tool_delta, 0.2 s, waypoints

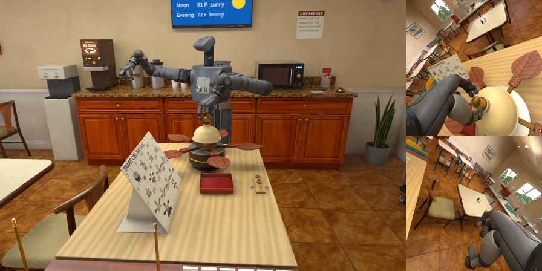R -546 262 2011, -11 99 -13, -63 -17 -76, 29, tips 16 16 107, 16 77 108, 6 44 74, -10 40 66, -22 39 59. L 11 398 1486, 1 100 0, 89 -1 46, 35, tips 15 -22 124, 24 -71 126, 6 -71 125, -10 -40 64, -21 -39 57. Base. Camera 1437, 0 32 95, 100 1 0

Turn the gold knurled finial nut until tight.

R500500500500500500501t500500500i500500500m500500499r500500500l500500500 L500500499500500451499t500500500i500500500m500500500r500500502l500500502 B500500500
